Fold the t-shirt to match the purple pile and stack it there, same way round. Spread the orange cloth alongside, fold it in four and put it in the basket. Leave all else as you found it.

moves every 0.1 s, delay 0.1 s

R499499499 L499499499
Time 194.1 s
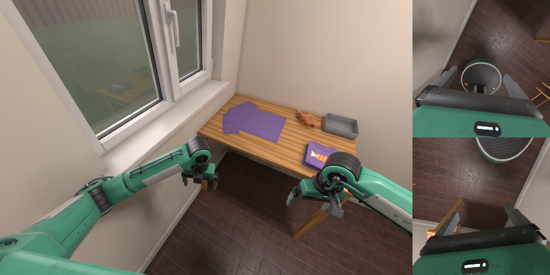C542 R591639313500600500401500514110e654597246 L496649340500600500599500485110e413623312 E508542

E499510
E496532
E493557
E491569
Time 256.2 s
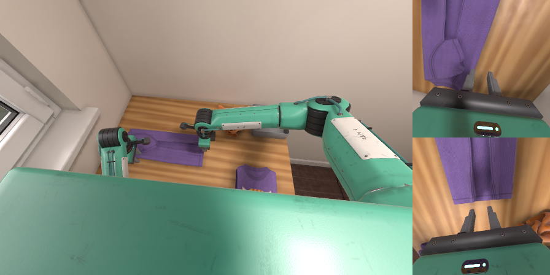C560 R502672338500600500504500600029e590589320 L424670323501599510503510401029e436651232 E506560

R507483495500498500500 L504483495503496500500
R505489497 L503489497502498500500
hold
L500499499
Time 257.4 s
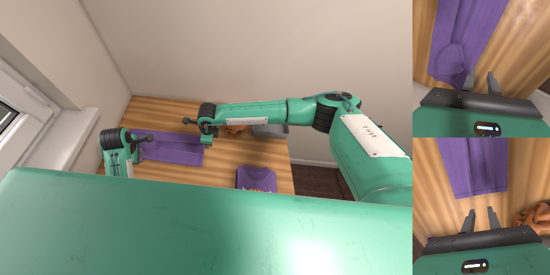C560 R504667340500600500514500599029e591587321 L433664321501599514518513403030e445650230 E506560

R499499508500511499500 L524500496500490499500
R498500508499513499500 L525500496500489499500
R498501509499514500500 L526500497501489498500e518498496
R498501509500514500500e495501501 L527501497501489498500e510498495
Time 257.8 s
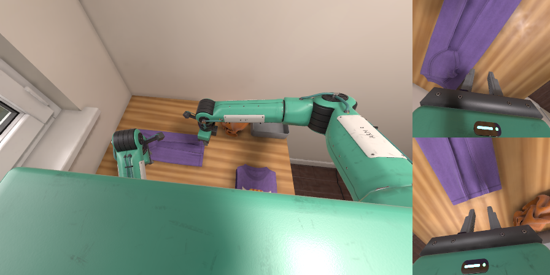C560 R503667344501600499532501595029e589589321 L443665320501599514533513407032e455649228 E506560

R498501508500514500500 L526501497500489498500e501499496
R498500504500509500500 L516501498500493499500e481502499
R500500501 L505500499500497500500e460504502
Le450503506
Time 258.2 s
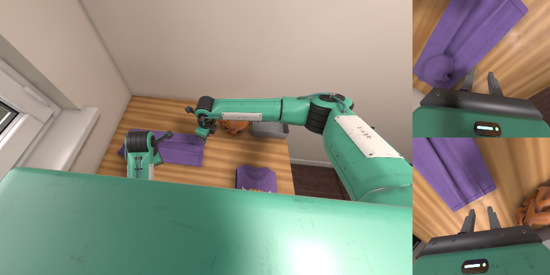C560 R503668346501600498544501590029e588589321 L450665320501599514544513411032e447650227 E506560

Le448501508
Le448499510
Le450497512
R500499499 Le451494514
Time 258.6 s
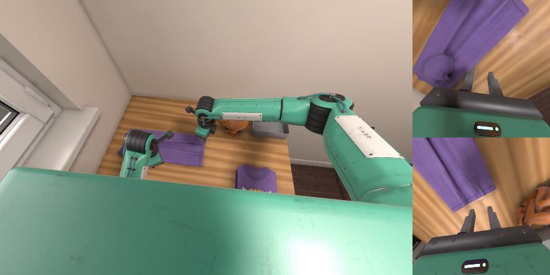C560 R503668346501600498544501590029e588589321 L451665320501599514544513411032e425649230 E506560

L500499500e452491516
Le453489518
Le454487519
Le455484521
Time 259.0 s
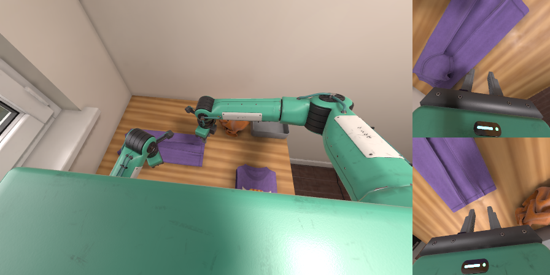C560 R503668346501600498544501590029e588589321 L451665320501599514544512411032e407645237 E506560

Le448478527
Le453477527
L500499500501500499500e462478526
Le464476527
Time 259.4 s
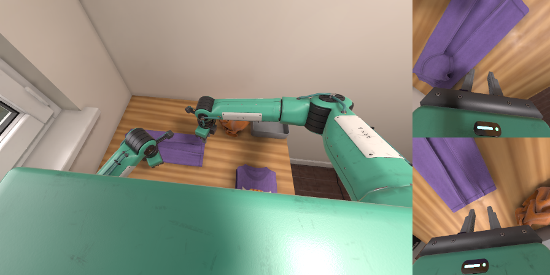C560 R503668346501600498544501590029e588589321 L450665319501599514544512411032e390638246 E506560

L500500500500500500500
hold
hold
hold
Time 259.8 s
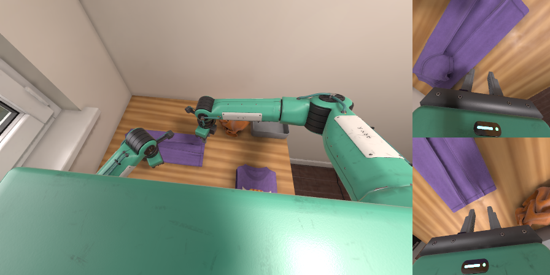C560 R503668346501600498544501590029e588589321 L451666319501599514544512411032e391638246 E506560

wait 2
R500499501 B499499500
R499499502 B497498500
R498499503 B495497500
R497499505 B494495500
R496499507 B493494500
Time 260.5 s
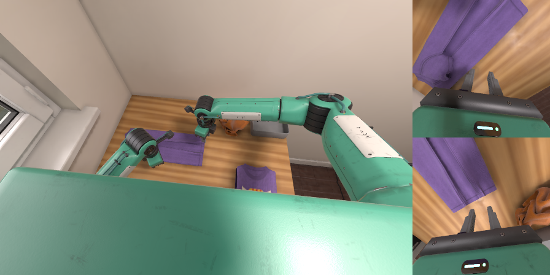C560 R502668347501600498544501590029e587589321 L451666319501599514544512411032e391638245 E506560

R496499508 B492494501
R495499509 L501499499 B490493500
R493499510 B489492500
R493499511 B488491500
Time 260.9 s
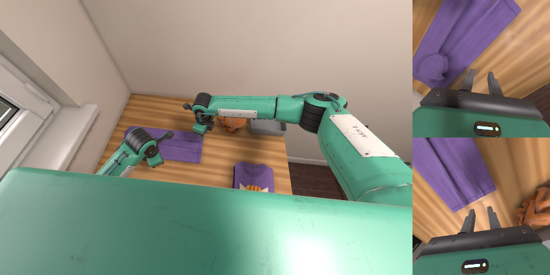C560 R500668352501600498544501590029e583589321 L451666319501599514544512411032e391638244 E506560

R493499512 B488491501
R493499513 B488491500
R493499513 B487491500
R492499513 B487490500
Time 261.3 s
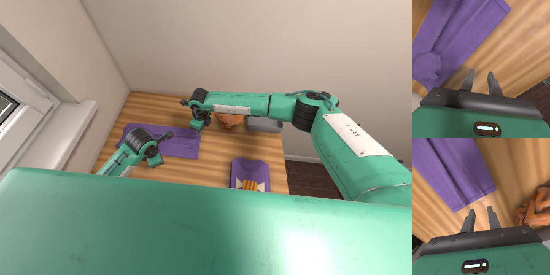C560 R496668358501600498544501590029e577588322 L451666319501599514544512411032e391638245 E506560

R493499512 B487490500
R493498511 B488491500
R494499512 B488491500
R493499511 B489492501
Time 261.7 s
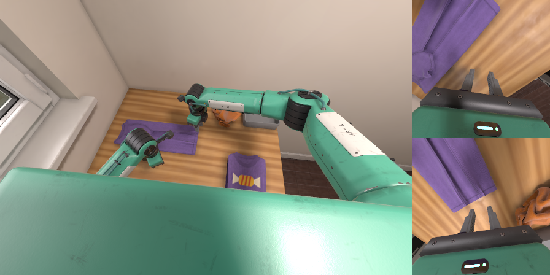C560 R493668364501600498544501590029e572588323 L451665319501599514544512411032e391638245 E506560

R494499510 B490492501
R495499508 B491493500
R496499507 B492494500
R497499506 B493496500
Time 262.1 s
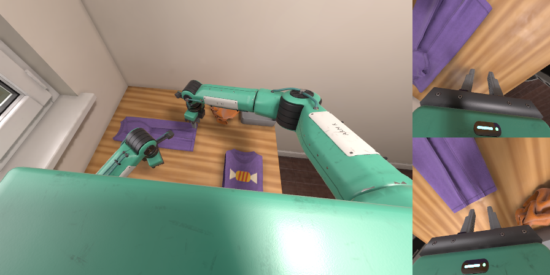C560 R490668368501600498544501590029e567588324 L451666319501599514544512411032e391638245 E506560

R497499504 B495496500
R498499503 B496497500
hold
R503499500
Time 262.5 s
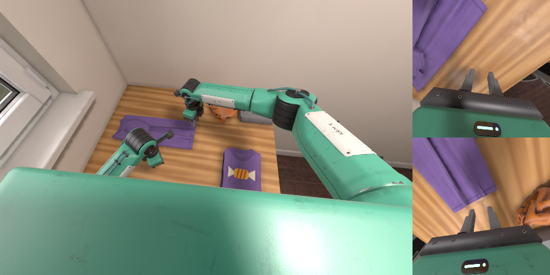C560 R489668370501600498544501590029e565588324 L451666319501599514544512411032e391638245 E506560

R505499500 B500500501
R506499500500501500500 B500500503
R507499499500502500500 B500500505
R509499499 B500500507
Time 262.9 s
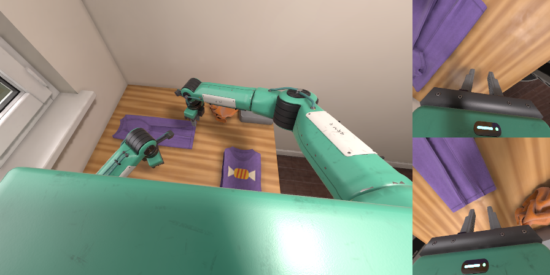C560 R490668370501600498545501589029e566588324 L451666319501599514544512411032e391638245 E506560

R511499499500502500500 B500500509
R512499499500502500500 B500500511
R514499500500503500500 B500500513
R516499500500503500500 B500500514
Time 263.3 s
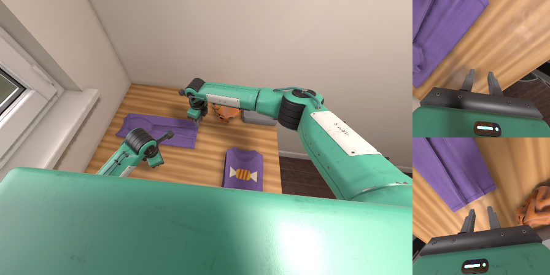C560 R495668370501600498547501588029e571588324 L451666319501599514544512411032e391638245 E506560

R517499499500503500500 B500500515
R519499499500503500500 B500500516
R520499499500504500500 B500500518
R521499499500504500500 B500500520
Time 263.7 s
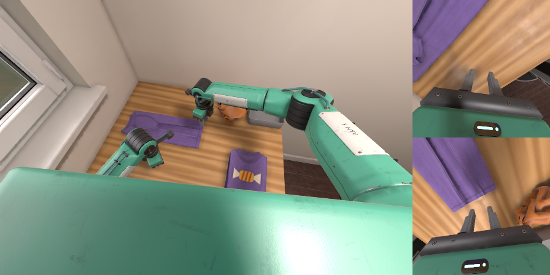C560 R502668371501600498552501586029e578587324 L451666319501599514544512411032e391638245 E506560

R523499498500504500500 B500500521
R524498498500504500500 B500500521
R525499498500505500500 B500500522
R525499497500505500500 B500500523
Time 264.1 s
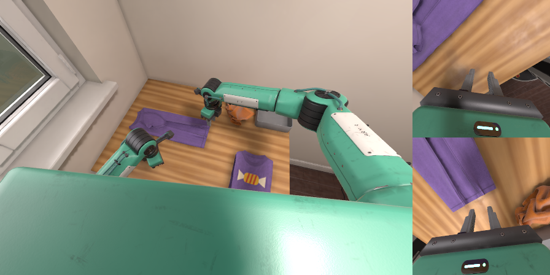C560 R512668370500600498557501582029e586587323 L451666319501599514544512411032e391638244 E506560

R525499496500505500500 B500500523
R526499496500505500500 B500500524
R526499495500505500500 B500500524
R526499495500505500500 B500500525
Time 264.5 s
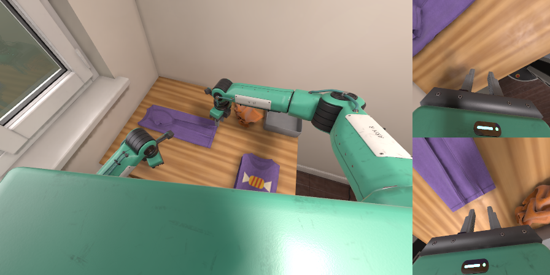C560 R523668369500600498563501577029e596586320 L451666319501599514544512411032e390638244 E506560

R527499495500505500500 B500500525
R526500494500504500500 B500500524
R526500494500505500500 B500500523
R525499493500505500500 B500500523
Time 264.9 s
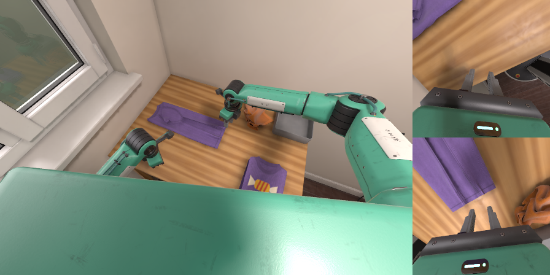C560 R534668367500600498568501573029e606586316 L451666319501599514544512411032e390638244 E506560

R524499493500504500500 B500500523
R523499493500504500500 B500500523
R522499493500505500500 B500500522
R521500493500504500500 B500500521
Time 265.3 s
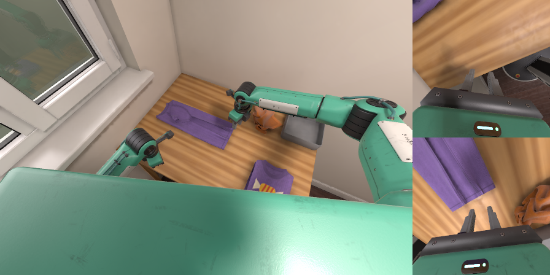C560 R544668365500600498573501568029e614585312 L451666319501599514544512411032e390638244 E506560

R520500492500504500500 B500500519
R519499492500504500500 B500500518
R517499493500503500500 B500500517
R515499494500503500500 B500500516
